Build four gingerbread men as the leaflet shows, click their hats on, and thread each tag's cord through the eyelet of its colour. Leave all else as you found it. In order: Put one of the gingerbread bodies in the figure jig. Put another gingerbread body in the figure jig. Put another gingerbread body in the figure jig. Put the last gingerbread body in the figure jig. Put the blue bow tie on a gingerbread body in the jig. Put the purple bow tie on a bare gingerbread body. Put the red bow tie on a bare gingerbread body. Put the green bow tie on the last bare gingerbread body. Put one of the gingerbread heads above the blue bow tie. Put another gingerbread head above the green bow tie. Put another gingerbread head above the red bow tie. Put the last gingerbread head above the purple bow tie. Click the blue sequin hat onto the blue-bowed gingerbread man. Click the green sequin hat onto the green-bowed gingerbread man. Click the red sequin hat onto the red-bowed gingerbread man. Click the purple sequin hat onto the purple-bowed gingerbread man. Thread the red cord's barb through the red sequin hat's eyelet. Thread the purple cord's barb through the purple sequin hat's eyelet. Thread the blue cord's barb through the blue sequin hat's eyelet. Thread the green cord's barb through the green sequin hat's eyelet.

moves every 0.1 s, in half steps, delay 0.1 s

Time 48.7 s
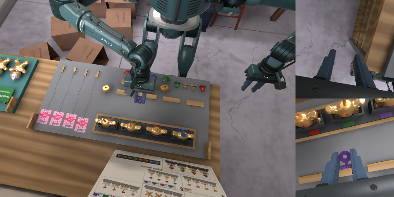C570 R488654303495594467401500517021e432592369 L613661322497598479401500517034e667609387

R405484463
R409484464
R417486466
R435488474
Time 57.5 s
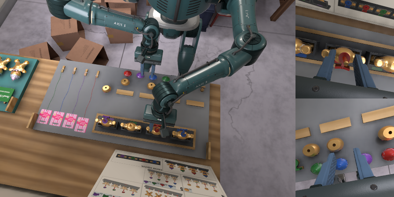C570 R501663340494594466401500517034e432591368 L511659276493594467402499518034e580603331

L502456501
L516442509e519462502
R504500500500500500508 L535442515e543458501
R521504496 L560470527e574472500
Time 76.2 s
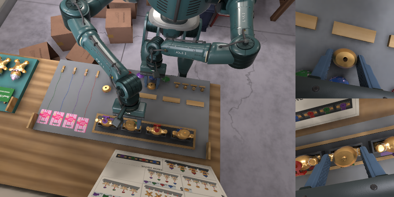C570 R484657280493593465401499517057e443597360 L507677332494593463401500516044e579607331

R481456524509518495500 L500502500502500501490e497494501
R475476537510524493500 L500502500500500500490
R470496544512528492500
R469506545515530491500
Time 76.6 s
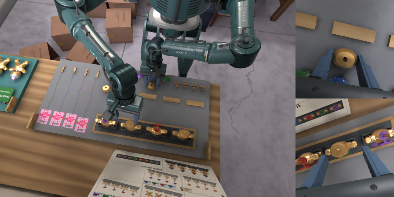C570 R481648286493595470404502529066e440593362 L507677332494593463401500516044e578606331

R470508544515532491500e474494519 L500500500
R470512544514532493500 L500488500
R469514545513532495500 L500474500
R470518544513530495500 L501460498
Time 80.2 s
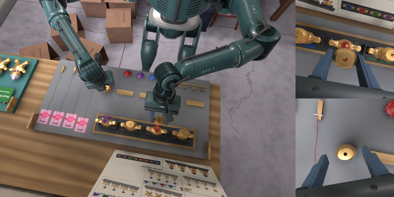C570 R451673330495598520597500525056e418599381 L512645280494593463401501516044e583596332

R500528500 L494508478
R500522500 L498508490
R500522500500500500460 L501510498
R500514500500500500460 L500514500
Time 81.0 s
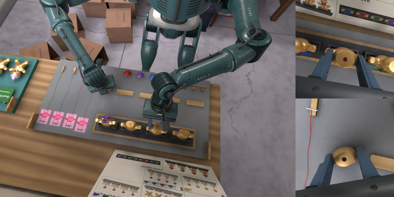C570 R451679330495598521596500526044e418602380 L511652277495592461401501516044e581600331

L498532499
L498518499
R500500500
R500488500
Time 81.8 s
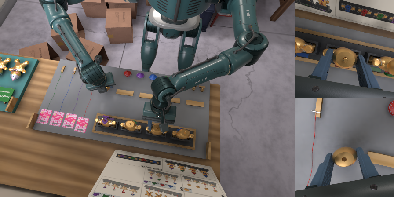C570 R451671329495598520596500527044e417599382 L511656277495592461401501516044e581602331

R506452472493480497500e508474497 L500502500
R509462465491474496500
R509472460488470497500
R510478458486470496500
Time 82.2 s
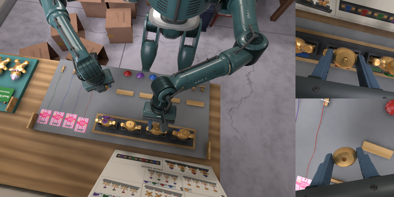C570 R453662322494599512590500544044e419595380 L511656277495592461401501516044e581602331

R509480460488470497500
R508480462488472497500
R506482466490474498500
R505486474492480499500
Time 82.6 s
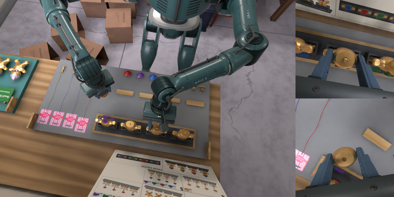C570 R454658315495600504580502561044e421595378 L511656277495592461401501516044e581602331

R504492482494484499500
R502496490498470499500
R502498496503452499500
R500500500503434499500e500498500
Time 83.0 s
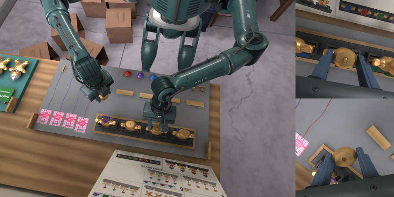C570 R455656311496600500561503580044e422595377 L511656277495592461401501516044e581602331

R499500502502420501500
R500500500504414502500
R500500500504412502500
R500502500504410500500e500502500
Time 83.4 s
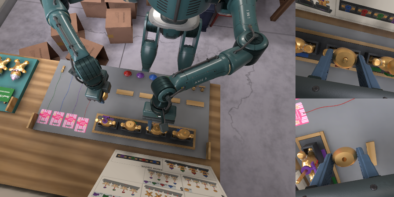C570 R455656311495600500510501600044e422595377 L511656277495592461401501516044e581602331

R500500500504412500500
R500500500504412500500
R500500500504414502500
R498500499502426501500e499496502
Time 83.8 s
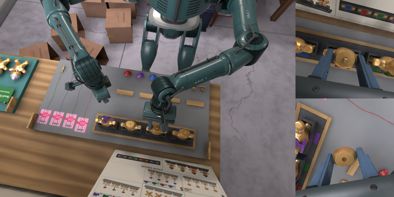C570 R455657311495600500445497584044e422597377 L511656277495592461401501516044e581602331

R499500497500442500500
R502494490498462499500
R504490480496474500500
R507484468491476500500
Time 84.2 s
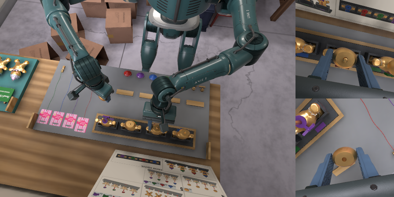C570 R455656310496600498418497557044e422596377 L511656277495592461401501516044e581602331

R509478460488472501500
R510476458488468503500
R508476458486468502500
R510478458486470502500
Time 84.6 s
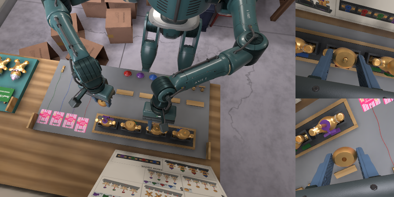C570 R457651301495599489407500537044e424596374 L511656277495592461401501516044e581602331

R508480462489474504500
R507486470492478503500
R504490480493484501500
R502494490
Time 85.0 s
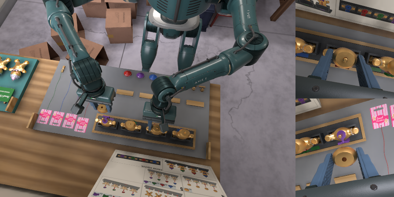C570 R458647294496598481402500519044e427595372 L511656277495592461401501516044e581602331

hold
R500500500500500500500
hold
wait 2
R496502479500498500500 L500502500500500500513
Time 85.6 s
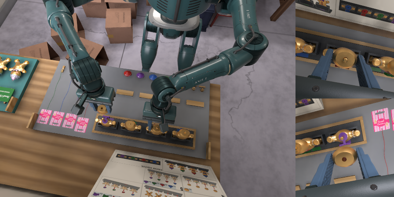C570 R459647293496598479401500517044e427595372 L511656277495592461401501516044e581602331

R494506458498494499500e525498478
R496508463e521500481
R497506477497498501500
R498510490 L500498500
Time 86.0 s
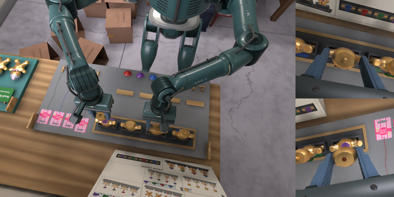C570 R457648286497598479401500514044e431595368 L511657277495592461401501516057e581602331

R500512496 L500496500
R500512500 L500476500
R500514500 L500456504502500501505
R500524500 L499458528
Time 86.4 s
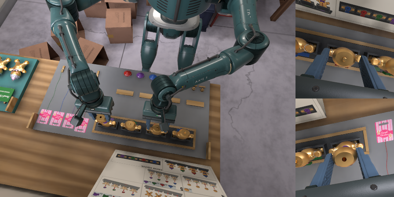C570 R457650286497598478401500514044e431596368 L511653277495592461401501516057e581601331

R500532500 L496474555504500500500e514474502
R500534500 L492500577509500500500e513480501
R498530499 L493522591510500498500e512498499
R500520500 L495532596510500498500e514508498
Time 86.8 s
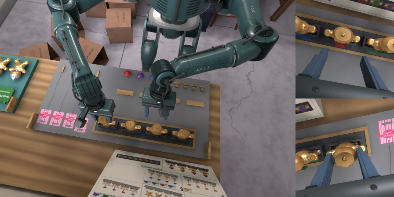C570 R457657286497598478401500514044e431599367 L510650290495594465401501517062e584596332

L494534598512498499500e507506499
L492534597511498500500
L492534597511500500500
L494534598512500499500
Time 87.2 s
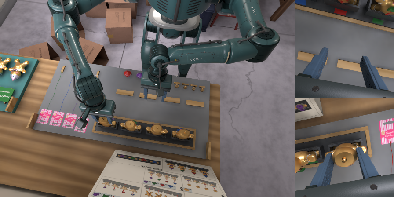C570 R457659286497598478401500514044e431601367 L509657312496596472401500516062e585598331

L493532595512500499500
L493530591509500500500
L492528582509500500500e482508501
L496522564507500499500
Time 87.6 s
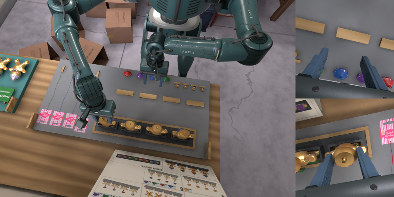C570 R457659286497598478401500514044e431601367 L508665332497598479401500516062e583601331

L496514544505500498500
L498508523504500500500
hold
L500500500
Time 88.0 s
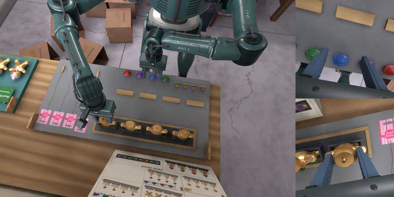C570 R457659286497598478401500514044e431600367 L507667341497598483401500516062e580603331

hold
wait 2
R500500500500500500513 L503514508500502500491
L504528515
L505534518500502500500
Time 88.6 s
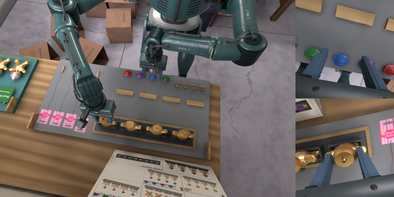C570 R457659286497598478401500514049e431600367 L507669341497599483401500516057e580603331

L505532518
L504528515500502500500
R500496500 L502524510
R500476500 L500522509
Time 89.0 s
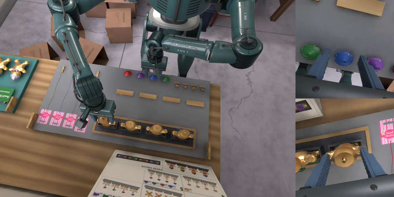C570 R457659286497598478401500514057e431600367 L509676345497598483402500517053e580607331

R498456504 L501518507500500500460
R496456529 L500510504500500500460
R492468558502500501500 L499504502500500500460
R487490579e448486554 L500500500500500500460
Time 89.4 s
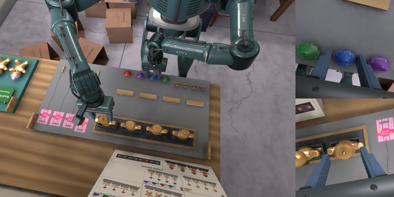C570 R457651288497598478401500514057e429597369 L509679346497599483402500518042e579609331

R488512593503502499500e444492563 L500500500500500500490
R487524599 L500500500500500500490
R487524599503500499500 L500500500500500500490
R487524599504502500500
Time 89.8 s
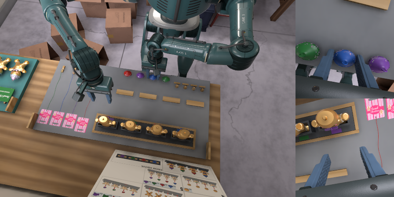C570 R454653310497598479401500515057e414597387 L509679346497599483402500518040e579609331

R487524599504502500500 L500498500
R487524599 L500486500
R487524599504502500500 L499472497
R488522593e475512572 L501460498
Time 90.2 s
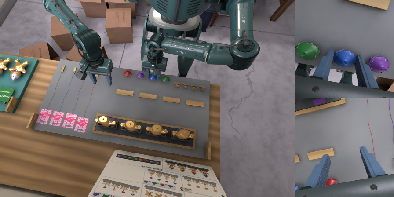C570 R452657329497598480401500515057e408600399 L509678346497599483402500518040e579609331

R490520583 L503450493
R491516566503500499500 L513450471
R492512547 L524454445
R498506523 L535464426e551476498
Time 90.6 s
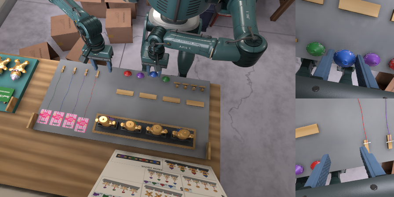C570 R450661347497598482401500516057e403603414 L510668343497598483402500518040e582604331

R501502507 L540472415500498500500
R500502500 L541476413
L540476415
L540474415499500497500
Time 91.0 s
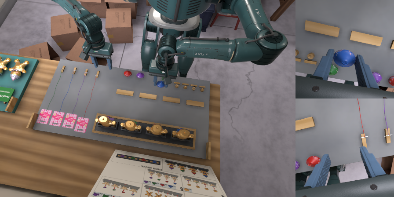C570 R450662350497598483401500516057e403604417 L518661326496599483401499517040e594600331

L541474413
L541476413
L540476415500498500500
L540476415e514490504
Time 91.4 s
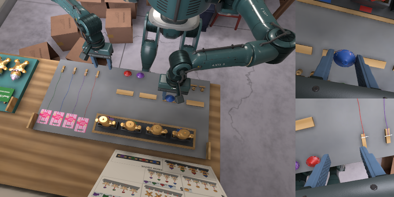C570 R450662350497598483401500516057e403604417 L526655306497599483402500517040e601599331

L540476415
L537476420
L533480429
L526484446
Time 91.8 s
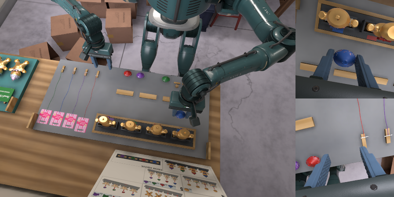C570 R450662350497598483401500516057e403604417 L535649288497599483401500517040e603598332

L517490462
L509494480
hold
hold
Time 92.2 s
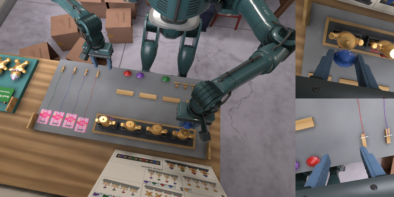C570 R450662350497598483401500516057e403604417 L539647279497599483401500516040e601598331

hold
hold
R523502497500500500505 L495502481501500498500
R549504493 L492504464499502497500
R570508489 L494506469499502497500
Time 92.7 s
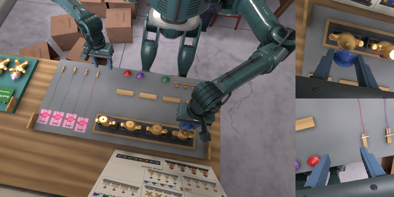C570 R453662350497598483401500516062e404603412 L538647276498599483401501517040e597599331

R584508487 L497506481499502497500
R595510487e539480401 L498508490
R598510486e549480399 L499512497
R599510484e560486399 L500512500
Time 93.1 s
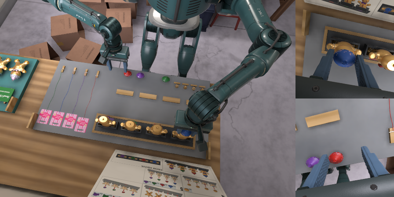C570 R470664347497598483401499516062e409601397 L537648272499598483402502518040e594599331

R599510484501500498500 L500510500
R599510484 L500516500
R599510484 L500520500
R599510484 L502526501
